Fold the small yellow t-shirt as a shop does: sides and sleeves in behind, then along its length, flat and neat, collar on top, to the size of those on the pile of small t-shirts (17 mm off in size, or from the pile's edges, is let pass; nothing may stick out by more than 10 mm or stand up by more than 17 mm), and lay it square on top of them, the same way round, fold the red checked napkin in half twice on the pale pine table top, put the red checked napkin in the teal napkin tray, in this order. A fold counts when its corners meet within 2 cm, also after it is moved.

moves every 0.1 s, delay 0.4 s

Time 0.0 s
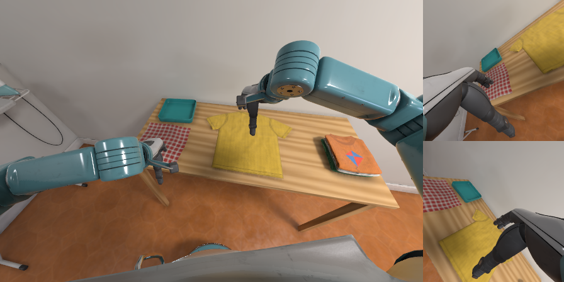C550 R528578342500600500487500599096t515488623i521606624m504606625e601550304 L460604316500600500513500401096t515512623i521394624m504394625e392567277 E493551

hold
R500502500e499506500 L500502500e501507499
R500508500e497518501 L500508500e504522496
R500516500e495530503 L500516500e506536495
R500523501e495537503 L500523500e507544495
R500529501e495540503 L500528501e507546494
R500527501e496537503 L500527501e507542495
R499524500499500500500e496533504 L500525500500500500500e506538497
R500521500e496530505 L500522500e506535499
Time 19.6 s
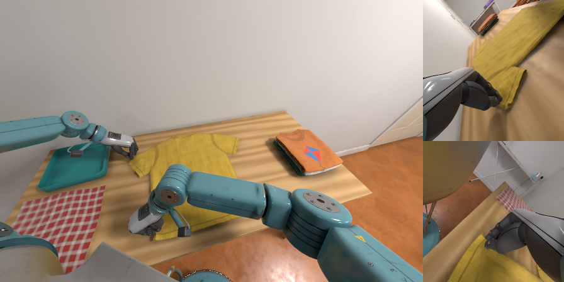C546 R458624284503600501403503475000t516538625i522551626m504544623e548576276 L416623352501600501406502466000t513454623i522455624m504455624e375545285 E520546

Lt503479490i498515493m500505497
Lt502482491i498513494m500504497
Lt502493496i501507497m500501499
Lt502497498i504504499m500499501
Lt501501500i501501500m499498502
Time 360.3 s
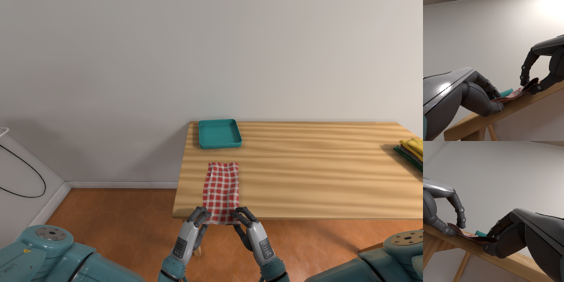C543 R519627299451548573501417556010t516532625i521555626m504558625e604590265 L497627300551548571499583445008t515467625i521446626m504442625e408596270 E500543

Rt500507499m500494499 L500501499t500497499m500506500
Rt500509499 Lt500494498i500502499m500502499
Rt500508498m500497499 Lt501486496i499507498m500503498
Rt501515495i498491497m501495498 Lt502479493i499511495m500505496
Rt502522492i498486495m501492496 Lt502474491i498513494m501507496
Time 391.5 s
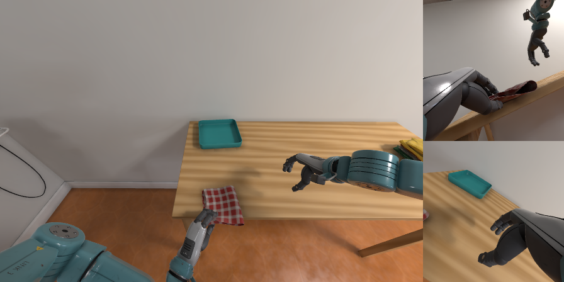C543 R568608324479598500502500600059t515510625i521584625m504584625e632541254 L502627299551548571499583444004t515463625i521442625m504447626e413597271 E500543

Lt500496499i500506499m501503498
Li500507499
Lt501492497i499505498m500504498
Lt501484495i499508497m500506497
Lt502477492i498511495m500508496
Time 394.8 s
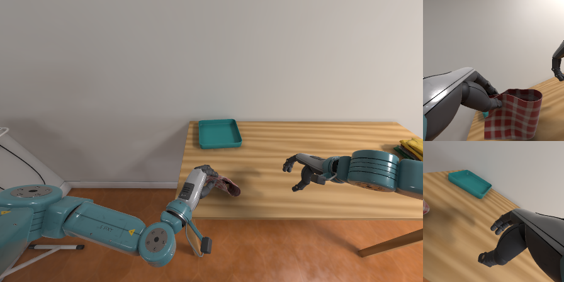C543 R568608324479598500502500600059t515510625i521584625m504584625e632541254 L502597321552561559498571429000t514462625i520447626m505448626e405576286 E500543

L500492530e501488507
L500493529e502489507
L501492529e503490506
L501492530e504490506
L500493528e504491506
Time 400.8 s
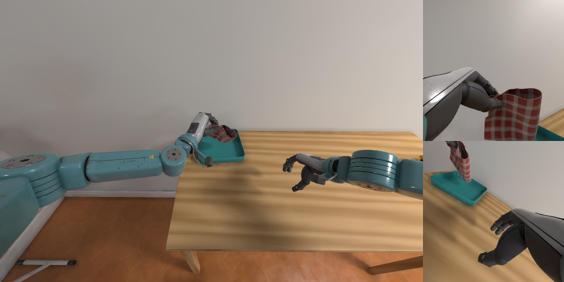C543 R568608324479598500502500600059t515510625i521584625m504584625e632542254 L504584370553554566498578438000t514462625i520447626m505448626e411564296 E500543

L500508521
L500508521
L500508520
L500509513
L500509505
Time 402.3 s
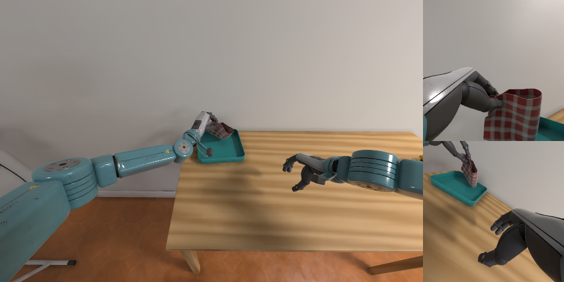C543 R568608324479598500502500600059t515510625i521584625m504584625e632542254 L504597387553553566498579438000t514462625i520447626m505448626e423571297 E500543

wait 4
L500503499
L500507498499500500500
L500509498
L500508498499500500500
L500508497
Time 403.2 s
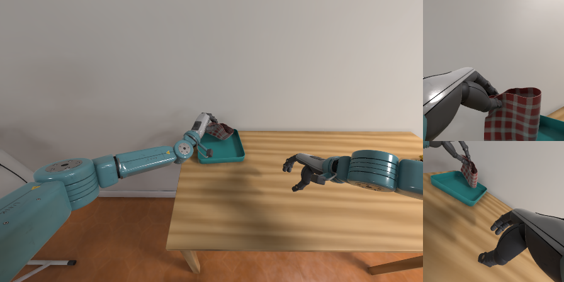C543 R568608324479598500502500600059t515510625i521584625m504584625e632542254 L504597386553553566498579438000t514462625i520447626m505448626e424571297 E500543

L500509497499500500500
L500509497
L500509498498500501500
L500508497498500501500
L500508496497500500500
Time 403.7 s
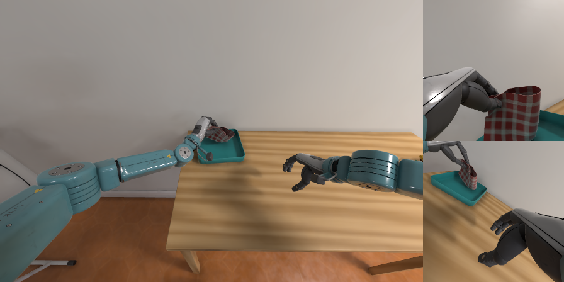C543 R568608324479598500502500600059t515510625i521584625m504584625e632541254 L504602385553555565498578437000t514462625i520447626m505448626e424574296 E500543

L500509495497500500500
L500509496497500500500
L500509496497500500500e499499501
L500509495497500500500
L500508495497500500500
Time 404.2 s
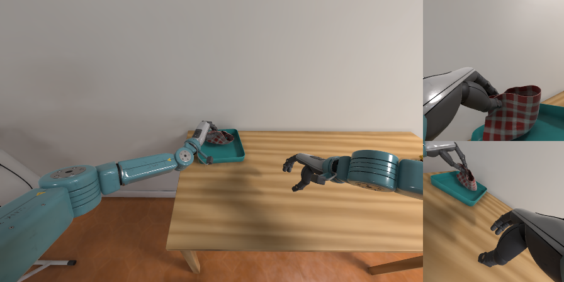C543 R568608324479598500502500600059t515510625i521584625m504584625e632542254 L504607383552557563497575434000t514462625i520447626m505448626e424575295 E500543

L500508495497500500500
L500508496497500500500
L500508496496500500500
L500507496496500500500
L500506496496500501500
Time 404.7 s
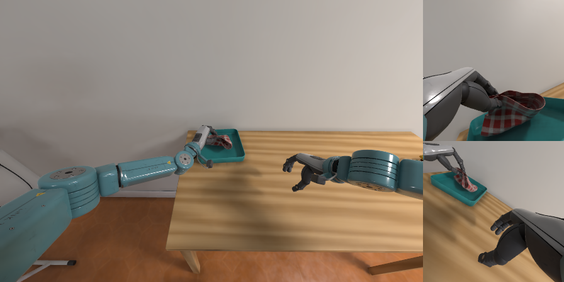C543 R568608324479598500502500600059t515510625i521584625m504584625e632541254 L504611380552561559497571430000t514462625i520447626m505448626e423575295 E500543

L500507496496500501500
L500507496497500500500
L500507496497500500500
L500507496496500500500
L500506496496500500500
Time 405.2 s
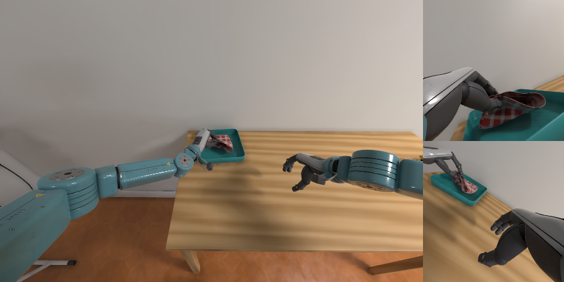C543 R568608324479598500502500600059t515510625i521584625m504584625e632541254 L504615378552565555497566425000t514462625i520447626m505448626e423576295 E500543

L500506497495500500500
L499506497495500500500
L500506497495500500500
L500507496495500501500
L501506497496500501500
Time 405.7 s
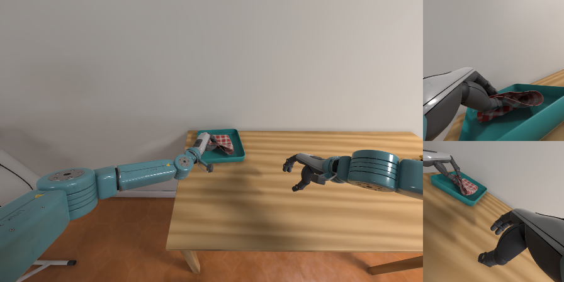C543 R568608324479598500502500600059t515510625i521584625m504584625e632541254 L504619376552569551497561421000t514462625i520447626m505448626e422576294 E500543

L500504498497500500500
hold
hold
hold
L500496501505500500500e500501499
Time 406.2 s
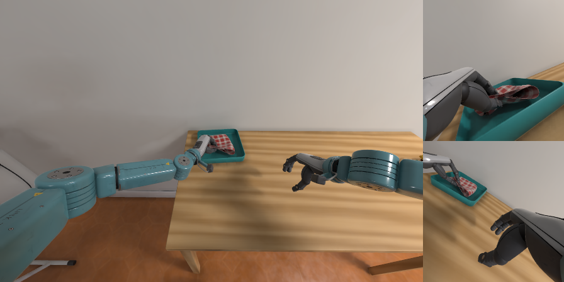C543 R568608324479598500502500600059t515510625i521584625m504584625e632541254 L504622374552573545497554416000t514462625i520447626m505448626e422575295 E500543

L500493503509500500500
L500492503510500500500
L500492503510500499500
L500492503511500499500
L500492503511500499500
L500491503510500500500
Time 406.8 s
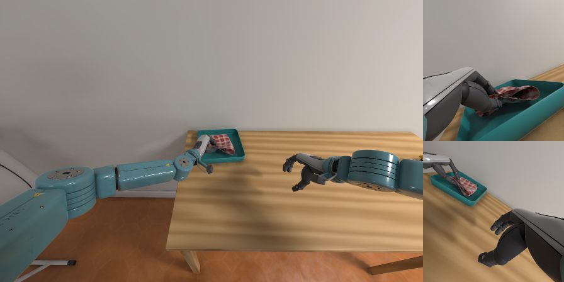C543 R568608324479598500502500600059t515510625i521584625m504584625e632541254 L504620375552569551497561421000t514462625i520447626m505448626e422576294 E500543

L500491504509500500500
L500492504510500499500
L501492504510500499500
L501492504510500500500
L500491504509500500500
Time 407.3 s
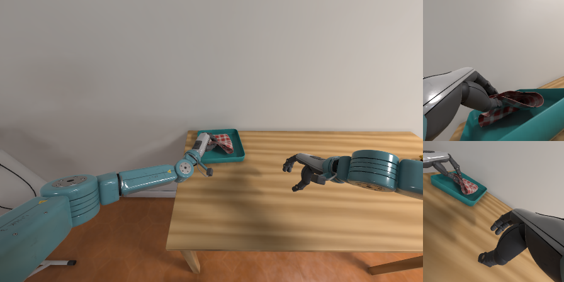C543 R568608324479598500502500600059t515510625i521584625m504584625e632541254 L504614377552557564497576435000t514462625i520447626m505448626e423580292 E500543

L500492503508500499500
L501492503507500499500
L501492503507500500500
L500492504507500500500
L500492503506500500500
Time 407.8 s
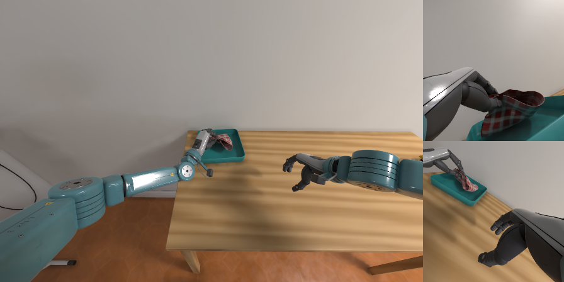C543 R568608324479598500502500600059t515510625i521584625m504584625e632541254 L504610380553545572498586448000t514462625i520447626m505448626e426581292 E500543

L500493503506500500500
L500495502
hold
hold
L500500500
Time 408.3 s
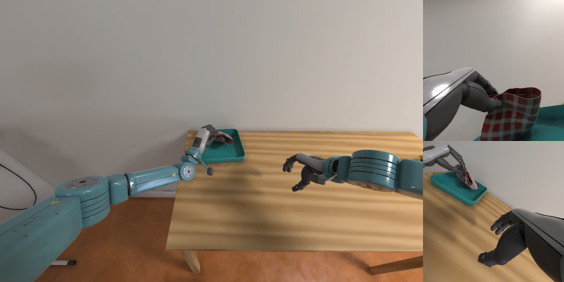C543 R568608324479598500502500600059t515510625i521584625m504584625e632541254 L504606381553537576498590457000t514462625i520447626m505448626e429581293 E500543

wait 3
L502501502501500500500
L503502503502500500500
L504503505502500499500
L504503505502500499500
L503505503
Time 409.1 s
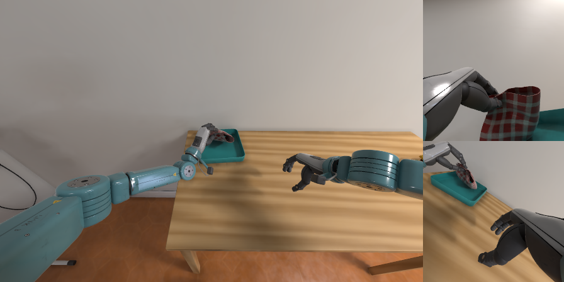C543 R568608324479598500502500600059t515510625i521584625m504584625e632541254 L504605382553535577498591460000t514462625i520447626m505448626e430581293 E500543

L501506501499500501500
L500507500
L500506500498499500500
L500507500
L500506500498500500500
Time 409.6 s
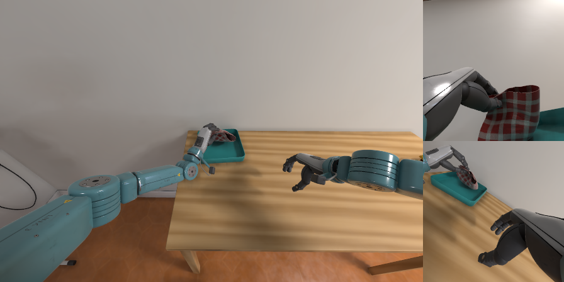C543 R568608324479598500502500600059t515510625i521584625m504584625e632541254 L506607384553533578499593462000t514462625i520447626m505448626e435581293 E500543

L499506498498500500500
L499504496497500500500
L498504495497500500500
L499503495497500500500
L499504496497500500500e493498501
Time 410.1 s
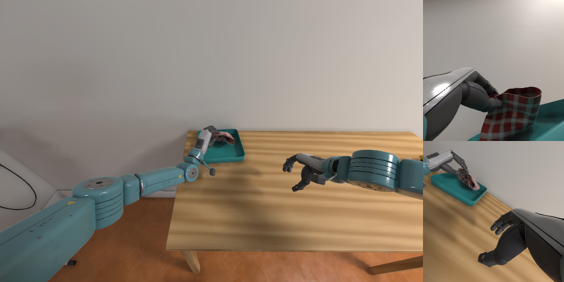C543 R568608324479598500502500600059t515510625i521584625m504584625e632541254 L506610384553536577499591459000t514462625i520447626m505448626e436582292 E500543

L498503496496500500500e492497501
L498503495495500501500
L498503494494500500500
L498503494493500500500
L499503495493500500500
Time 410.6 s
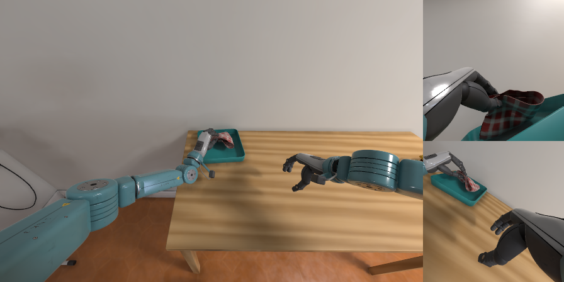C543 R568608324479598500502500600059t515510625i521584625m504584625e632541254 L505612381553540575499589454000t514462625i520447626m505448626e432582292 E500543

L499503495493500500500
L499503494493501500500
L498503494493500501500
L498502495493500501500
L498503495492500500500
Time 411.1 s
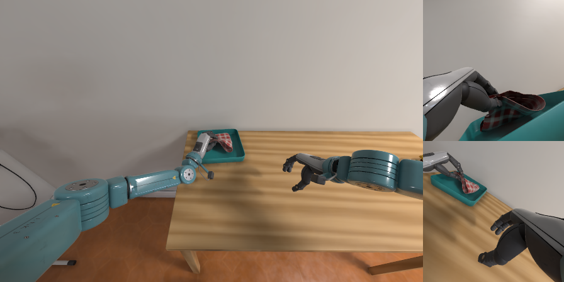C543 R568608324479598500502500600059t515510625i521584625m504584625e632541254 L505614378552548570498583444000t514462625i520447626m505448626e427582291 E500543

L499503495491500500500
L499503495491500500500
L499503495491500500500
L499504495491500501500
L499504495491500501500
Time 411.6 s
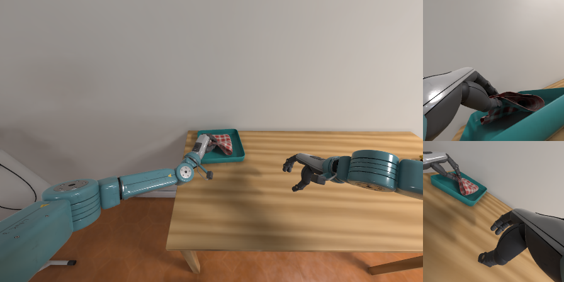C543 R568608324479598500502500600059t515510625i521584625m504584625e632541254 L504616375552559562498573432000t514462625i520447626m505448626e422581291 E500543

L498503496491500500500
L499503496491500500500
L499503496491500501500
L499503495491501501500
L499502497494500500500
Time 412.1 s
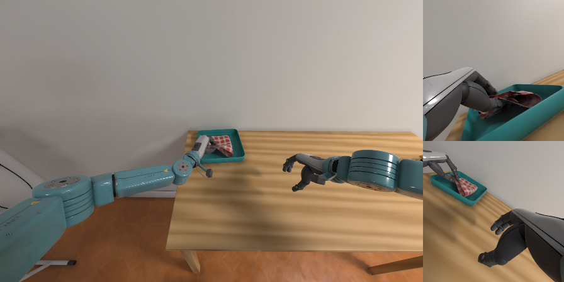C543 R568608324479598500502500600059t515510625i521584625m504584625e632541254 L503618372552568552497562422000t514462625i520447626m505448626e419578292 E500543

hold
hold
hold
L500500500
L500498501503500500500
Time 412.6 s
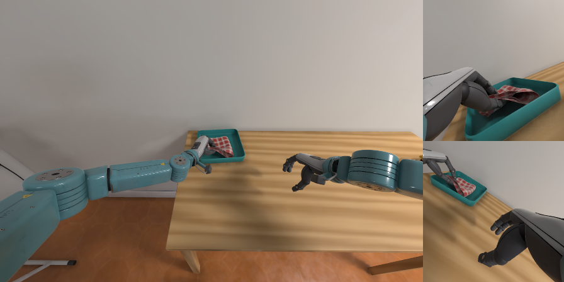C543 R568608324479598500502500600059t515510625i521584625m504584625e632541254 L503620370551574543497552414000t514462625i520447626m505448626e418574294 E500543

L500495504509501500500
L501493506514501500500e503512494
L501491507515500499500e505512494
L501491507515500499500e507512494
L501491507515500499500e508512494
L501492506514500499500e508509496
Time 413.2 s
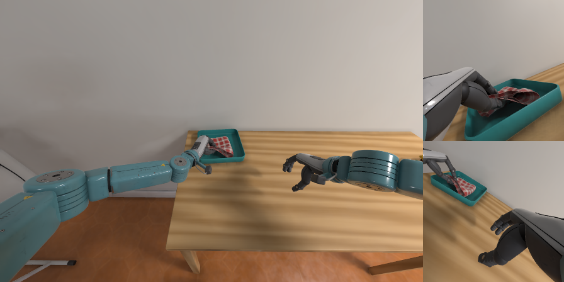C543 R568608324479598500502500600059t515510625i521584625m504584625e632541254 L503618372552569550496561421000t514462625i520447626m505448626e418577292 E500543

L501492506512500499500
L503492506510500500500
L503492506508500500500
L502492506508500500500
L502492506509500499500
